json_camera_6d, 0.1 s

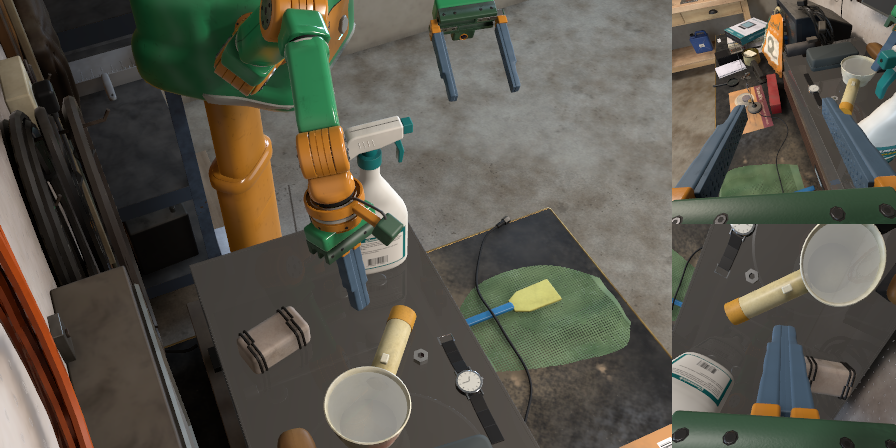R 29 94 1070, 19 76 62, -74 53 -42, 0. L 200 -187 1144, 17 93 -32, -99 16 -6, 75. Camera 1227, -5 -66 -75
{"right": {"position": [0.029, 0.094, 1.070], "rotation": [0.648, 0.381, -0.660, -0.738, 0.530, -0.419], "gripper": 0.000}, "left": {"position": [0.200, -0.187, 1.144], "rotation": [0.008, -0.323, -0.946, -0.986, 0.158, -0.063], "gripper": 0.075}}

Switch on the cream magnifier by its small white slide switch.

{"right": {"position": [0.033, 0.117, 1.078], "rotation": [0.744, 0.268, -0.613, -0.640, 0.549, -0.537], "gripper": 0.000}, "left": {"position": [0.199, -0.187, 1.144], "rotation": [0.008, -0.323, -0.946, -0.986, 0.158, -0.062], "gripper": 0.075}}
